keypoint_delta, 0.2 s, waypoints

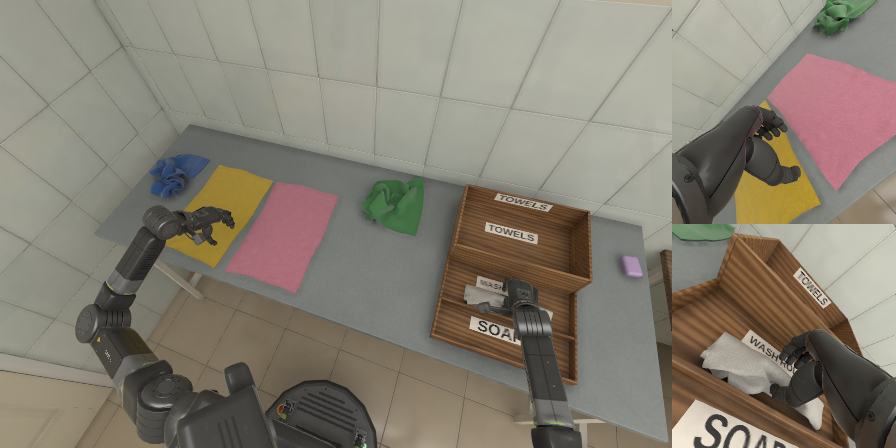R 438 966 327, 11 99 12, 32 -15 93, 40, tips 15 19 124, 21 74 125, 4 75 125, -13 75 122, -28 77 110. L -431 857 527, 0 100 0, -54 0 -84, 59, tips 15 -10 125, 21 -84 125, 4 -84 125, -13 -85 122, -28 -87 109. Base. Camera 1010, -6 84 54, 100 7 0

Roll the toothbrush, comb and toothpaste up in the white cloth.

R502497502495501494499501503t500497500i500503500m500503500r500503500l500502500 L500500500498500496503500504t500500500i500500500m500500500r500500500l500500500 B500500500
